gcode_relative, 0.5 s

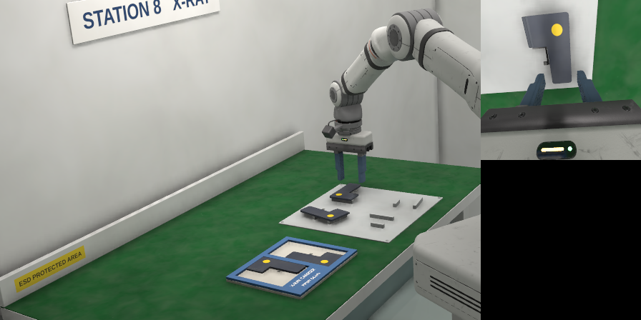R 765 -84 41, 1 0 -100, 89 46 0, 50. Base. Camera -812 944 679, 87 -40 -29, -44 -89 -10

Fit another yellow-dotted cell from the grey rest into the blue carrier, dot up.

G91 G1 X0.2 Y2.7 Z-17.4 A0.0 B0.0 C0.5 S45.2
